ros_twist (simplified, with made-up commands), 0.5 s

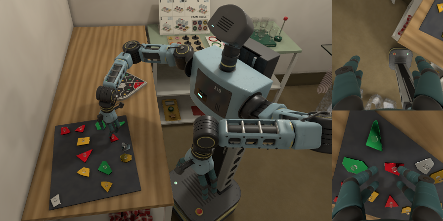R 472 -284 59, 6 1 -100, -19 98 0, 40, tips 19 -28 131, 19 28 131, -19 28 131, -19 -28 131. L 406 246 285, 0 0 -100, 0 -100 0, 112, tips 19 66 131, 19 -66 131, -19 -66 131, -19 66 131. Base. Camera 754 520 995, -44 -56 -70, -81 58 4

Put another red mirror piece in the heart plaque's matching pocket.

right_twist: {linear: {x: 0.015, y: 0.024, z: -0.021}, angular: {x: 0.00, y: 0.00, z: 0.02}}
right_gripper: {position: 0.040}
right_thumb: {thumb_x: 0.000, thumb_y: 0.000, thumb_z: 0.000}
right_index: {index_x: 0.000, index_y: 0.000, index_z: 0.000}
right_middle: {middle_x: 0.000, middle_y: 0.000, middle_z: 0.000}
right_ring: {ring_x: 0.000, ring_y: 0.000, ring_z: 0.000}
left_twist: {linear: {x: 0.000, y: 0.001, z: 0.000}, angular: {x: 0.00, y: 0.00, z: 0.00}}
left_gripper: {position: 0.112}
left_thumb: {thumb_x: 0.000, thumb_y: 0.000, thumb_z: 0.000}
left_index: {index_x: 0.000, index_y: 0.000, index_z: 0.000}
left_middle: {middle_x: 0.000, middle_y: 0.000, middle_z: 0.000}
left_ring: {ring_x: 0.000, ring_y: 0.000, ring_z: 0.000}
cmd_vel: {linear: {x: 0.000, y: 0.000}, angular: {z: 0.000}}
